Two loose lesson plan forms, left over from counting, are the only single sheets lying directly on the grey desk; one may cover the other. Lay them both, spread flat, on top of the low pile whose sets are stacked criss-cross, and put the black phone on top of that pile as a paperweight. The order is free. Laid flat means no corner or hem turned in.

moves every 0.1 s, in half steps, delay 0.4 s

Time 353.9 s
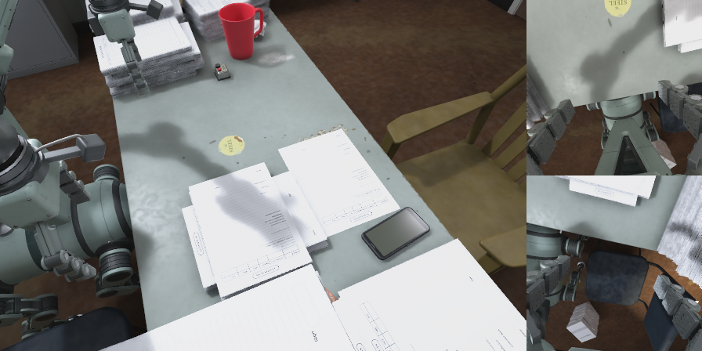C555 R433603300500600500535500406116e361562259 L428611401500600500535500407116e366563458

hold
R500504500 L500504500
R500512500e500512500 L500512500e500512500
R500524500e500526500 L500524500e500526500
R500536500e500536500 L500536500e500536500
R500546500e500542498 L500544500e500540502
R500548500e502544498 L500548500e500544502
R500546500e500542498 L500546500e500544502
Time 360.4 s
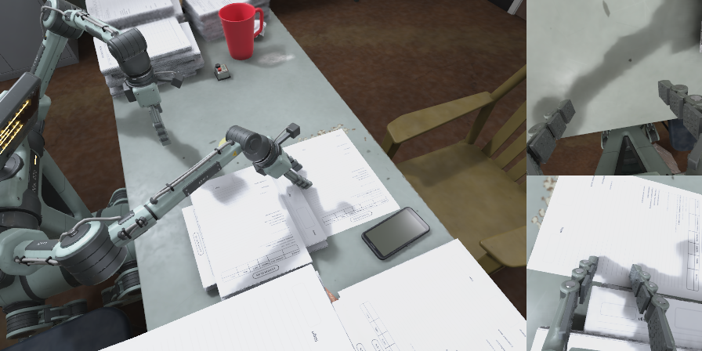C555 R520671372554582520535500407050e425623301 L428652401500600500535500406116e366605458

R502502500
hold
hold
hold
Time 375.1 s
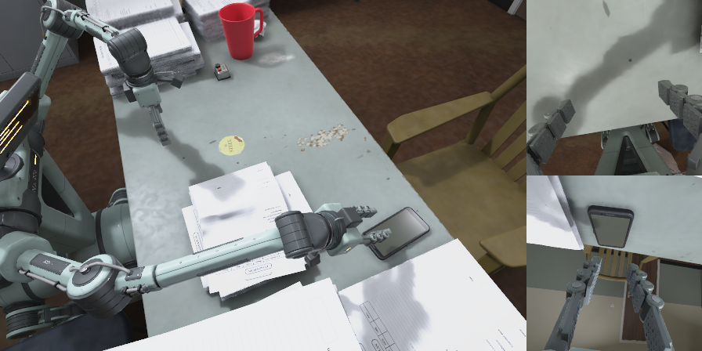C555 R555652325573559534461496592040e427634291 L428652401500600500535500407116e366605458

hold
hold
R508510503503502494495
R517524504505506489490
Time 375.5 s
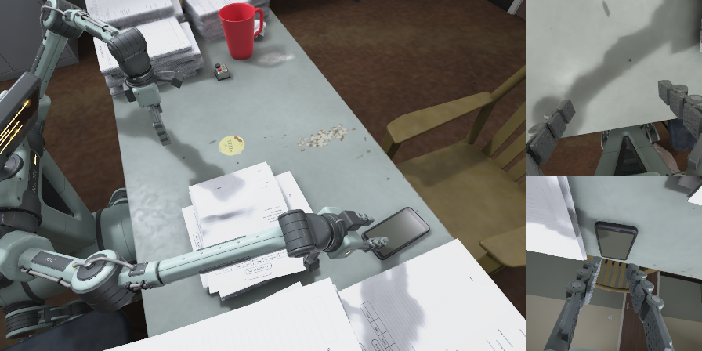C555 R554656323571564530461500592040e428635293 L428652401500600500535500406116e366604458

R523538503504506487500
R523542507504504487500
R519542503
R512536502
R506528503e503502508
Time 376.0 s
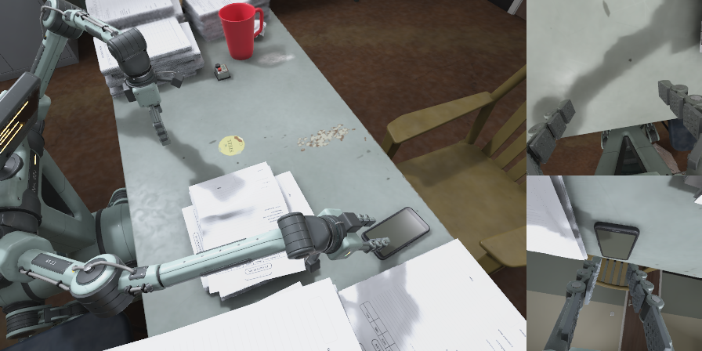C555 R556658323574561529463500593040e428636291 L428652401500600500535500406116e366604458

R505524503e499492508
R499512504500506500500
R489506508500512500500
R485506510500514502500
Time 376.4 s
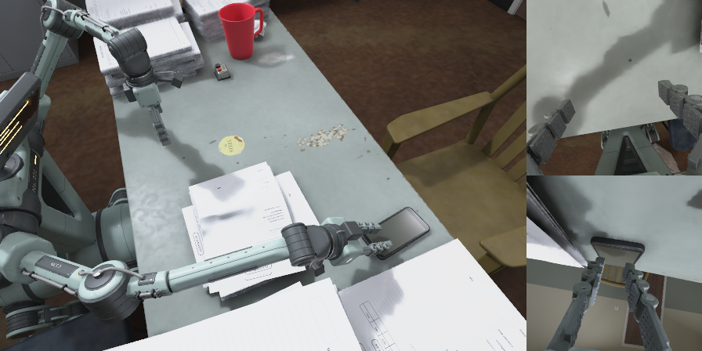C555 R560667324577556529465500594030e429640290 L428652401500600500535500406116e366604458

R483506508500516502500
R483508508500516502500
R483508506500516502500
R485508506498514502500
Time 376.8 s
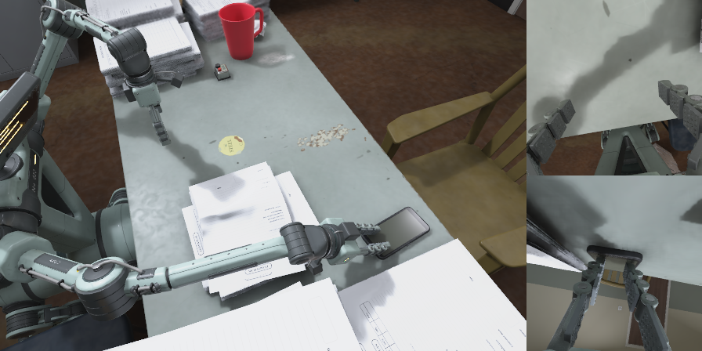C555 R559670326579555526469500595030e428637290 L428652401500600500535500406116e366604458

R487504506499510504508
R494492503
R502480502499498504540
R510476503499488506539
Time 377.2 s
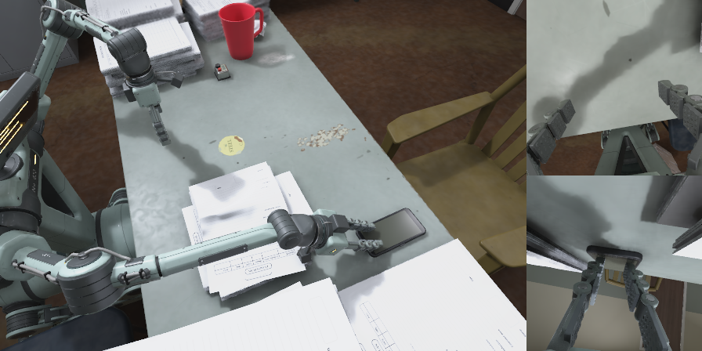C555 R556670327582555516481500598030e425628292 L428652401500600500535500406116e366604458

R514486502499482508540
R516496500499484508534
R510496503499486504500
R505496503498492502500
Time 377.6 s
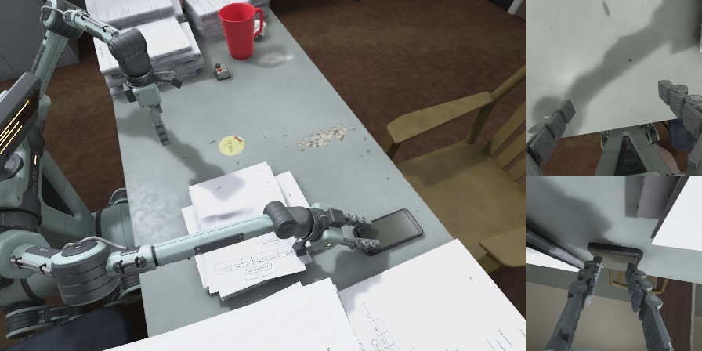C555 R555668328581557513484500599043e424625294 L428652401500600500535500406116e366605458

hold
hold
hold
R504506499501496496500
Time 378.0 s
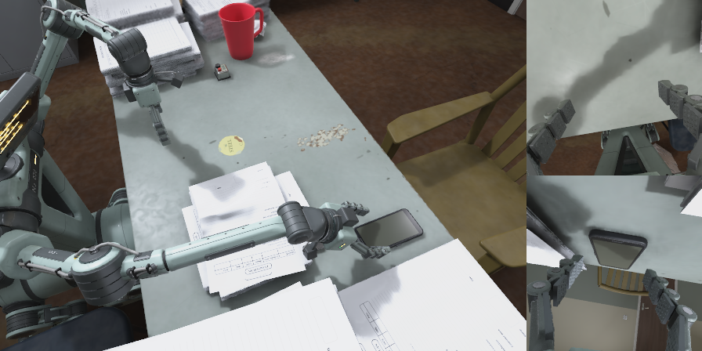C555 R558665329576561522472500596090e428632295 L428652401500600500535500406116e366604458

R506514499503492492500
R508522499505490491500
R508522501505492491500
R508524499501496494500
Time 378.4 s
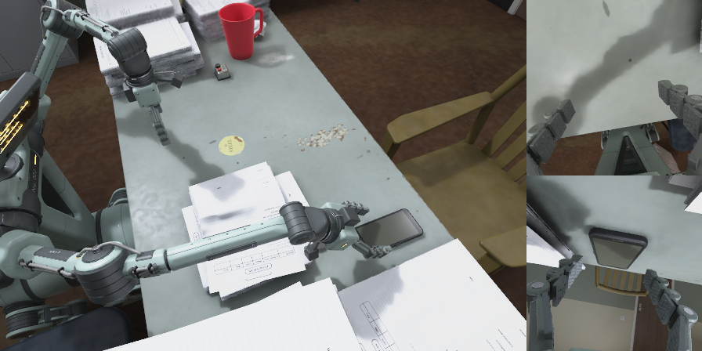C555 R558665329575562522471500596090e429633296 L428652401500600500535500406116e366604458

R506522501
R504514501500498500500
hold
hold
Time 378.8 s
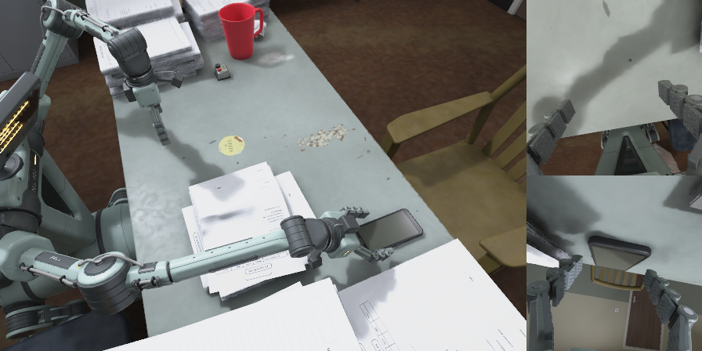C555 R559669329577556529465500594090e429637292 L428652401500600500535500406116e366604458

hold
R500502500500500500470
hold
R500500500
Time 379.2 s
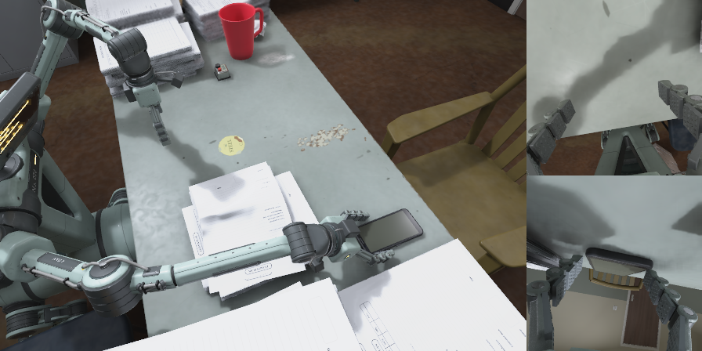C555 R560672329578556530464500593090e430639292 L428652401500600500535500406116e366604458

hold
hold
hold
hold
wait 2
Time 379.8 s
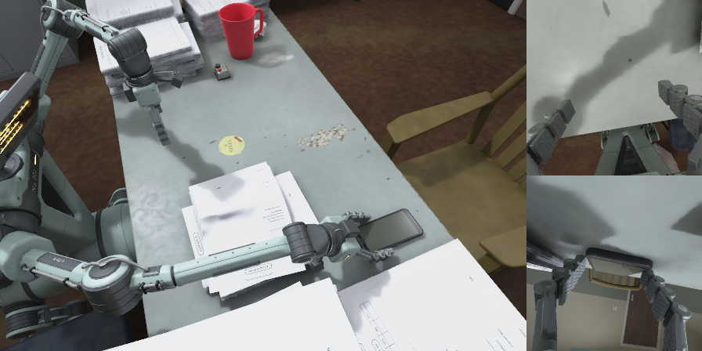C555 R560672329578556530464500593077e430639292 L428652401500600500535500406116e366604458

hold
R496480499
R490460499
R479440497
R467434495
R451428493e462456457
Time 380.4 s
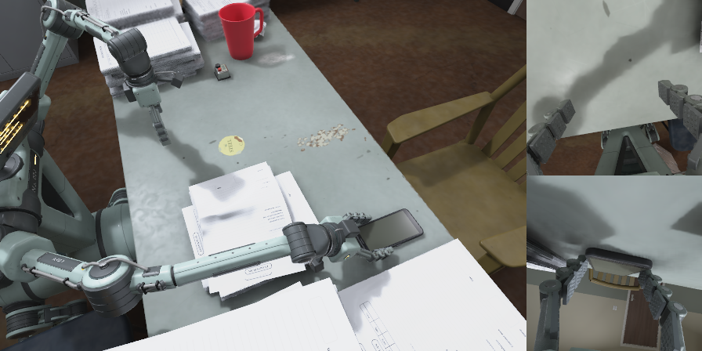C555 R560672329577556530464500593076e430639292 L428652401500600500535500406116e366604458

R436428491e450456444
R417450487e438458430
R403478485500502500500e426466419
R397496484e424480420
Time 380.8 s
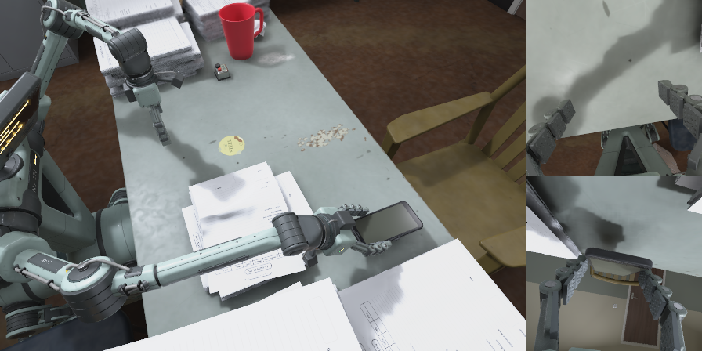C555 R554659328578556529464500593076e426632289 L428652401500600500535500406116e366604458

R395502484
R393504485501500504500
R395502484
R395502484500502502500
